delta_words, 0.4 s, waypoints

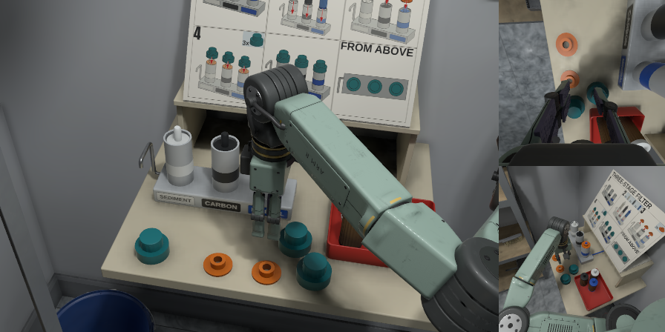R 43 687 676, 0 100 0, 23 0 97, 41. Base. Camera 791, 1 65 76, 100 -1 0

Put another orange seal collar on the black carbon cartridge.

R left 2 down 50 near 32 tipaway 0 B499500500
